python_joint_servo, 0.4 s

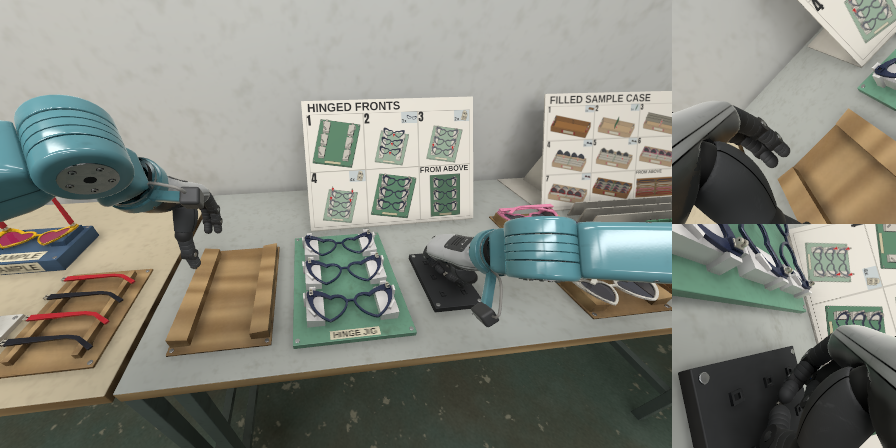R joints 124 71 -116 134 42 -64 47, 525 -297 14, 20 -33 -92, 91 40 5, 0, tips 18 35 106, 19 55 107, 7 43 68. L joints 116 39 -85 107 69 -79 60, 593 129 113, -1 0 -100, -99 17 1, 71, tips 15 -4 124, 21 -90 126, 4 -90 126. Torso joints 148. Base. Camera 228 -18 393, 79 -16 -60, -20 -98 0
right.servo_j([2.157, 1.235, -2.021, 2.340, 0.739, -1.117, 0.812])
right.gripper.move(0.000)
right.move_thumb(0.018, 0.035, 0.106)
right.move_index(0.019, 0.055, 0.107)
right.move_middle(0.007, 0.043, 0.068)
left.servo_j([2.021, 0.682, -1.489, 1.874, 1.196, -1.382, 1.056])
left.gripper.move(0.071)
left.move_thumb(0.015, -0.004, 0.124)
left.move_index(0.021, -0.090, 0.126)
left.move_middle(0.004, -0.090, 0.126)
torso.move(0.148)
base.move(0.000, 0.000, 0.000)

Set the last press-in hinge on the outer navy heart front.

right.servo_j([2.130, 1.362, -1.965, 2.327, 0.800, -0.978, 0.942])
right.move_thumb(0.018, 0.037, 0.105)
right.move_index(0.019, 0.053, 0.106)
right.move_middle(0.007, 0.044, 0.066)
